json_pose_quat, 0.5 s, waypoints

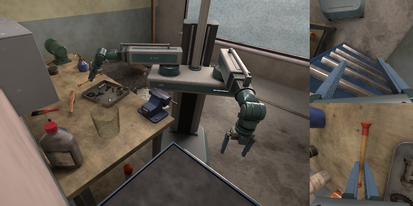R 88 -720 873, -12 -55 -83, 40 74 -55, 11. L 535 170 832, 0 0 -100, 0 100 0, 80. Camera 1046 -108 1446, -79 -12 -60, -16 99 1
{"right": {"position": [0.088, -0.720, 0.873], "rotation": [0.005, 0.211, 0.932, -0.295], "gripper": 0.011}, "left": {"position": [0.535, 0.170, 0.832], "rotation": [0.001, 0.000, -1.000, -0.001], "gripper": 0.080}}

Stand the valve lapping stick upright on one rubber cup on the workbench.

{"right": {"position": [0.087, -0.715, 0.903], "rotation": [-0.142, 0.125, 0.912, -0.363], "gripper": 0.009}, "left": {"position": [0.534, 0.170, 0.832], "rotation": [0.001, 0.000, -1.000, 0.000]}}
